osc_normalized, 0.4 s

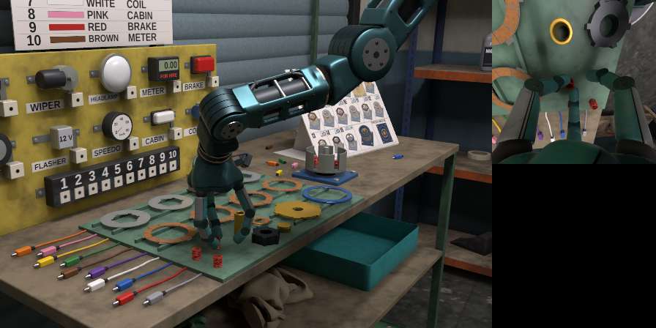R 372 351 33, -7 -4 -100, -86 50 4, 27, tips 0 -16 153, 27 15 152, -15 9 154. Base. Camera -205 1055 414, 57 -78 -26, -80 -60 1

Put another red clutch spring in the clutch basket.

[0.000, 0.001, 0.050, 0.000, 0.000, 0.000, 0.68, 0.000, 0.007, 0.002, 0.000, 0.000, 0.000, 0.007, -0.004, 0.003, 0.000, 0.000, 0.000]
